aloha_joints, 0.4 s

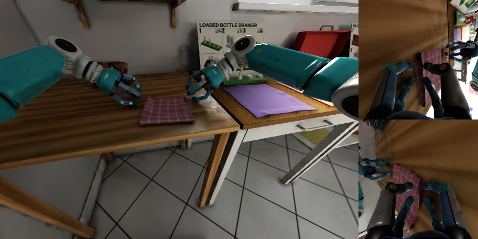R joints 44 27 -20 65 -99 73 -35, 585 -152 795, 16 74 -65, -59 -46 -66, 32, tips 0 -23 123, 22 0 123, 0 23 123, -23 0 123. L joints 52 4 4 51 53 -84 136, 598 58 797, 8 -75 -65, 55 -51 66, 33, tips 0 23 123, 23 0 123, 0 -23 124, -23 0 123. Torso joints 391. Base. Head -11 37. Camera 163 -17 996, 78 -16 -61, -20 -98 0
[0.902, 0.068, 0.062, 0.891, 0.924, -1.463, 2.367, 0.26, 0.000, 0.023, 0.123, 0.023, 0.000, 0.123, 0.000, -0.023, 0.124, -0.023, 0.000, 0.123, 0.768, 0.469, -0.355, 1.135, -1.731, 1.276, -0.612, 0.25, 0.000, -0.023, 0.123, 0.022, 0.000, 0.123, 0.000, 0.023, 0.123, -0.023, 0.000, 0.123, 0.391, 0.000, 0.000, 0.000, -0.200, 0.649]

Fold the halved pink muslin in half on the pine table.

[0.857, 0.116, 0.083, 1.042, 0.946, -1.574, 2.423, 0.26, 0.000, 0.023, 0.123, 0.023, 0.000, 0.123, 0.000, -0.023, 0.124, -0.023, 0.000, 0.124, 0.741, 0.535, -0.304, 1.229, -1.707, 1.345, -0.574, 0.25, 0.000, -0.023, 0.124, 0.022, 0.000, 0.123, 0.000, 0.023, 0.123, -0.022, 0.000, 0.123, 0.392, 0.000, 0.000, 0.000, -0.200, 0.649]
